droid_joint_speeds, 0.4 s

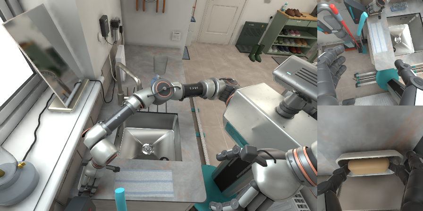R joints 100 11 -125 41 -78 60 141, 813 -190 29, 39 -15 -91, 36 93 0, 74, tips 0 -49 145, 23 78 145, 0 43 147, -23 78 145. L joints 112 36 -59 98 -80 102 -59, 478 115 409, 41 -33 -85, -62 -79 0, 103, tips 0 62 145, 23 -59 147, 0 -59 147, -23 -59 147. Torso joints 665. Base. Camera 692 161 780, -33 -62 -71, -91 40 7

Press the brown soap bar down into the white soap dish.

[0.01, 0.03, 0.00, 0.04, -0.01, -0.01, 0.01, 0.53, 0.000, -0.029, 0.002, 0.000, 0.000, 0.000, 0.000, 0.041, 0.008, 0.000, 0.000, 0.000, 0.00, 0.00, 0.00, 0.00, 0.00, 0.00, 0.00, 0.18, 0.000, 0.000, 0.000, 0.000, 0.000, 0.000, 0.000, 0.000, 0.000, 0.000, 0.000, 0.000, 0.000, 0.000, 0.000, 0.000]
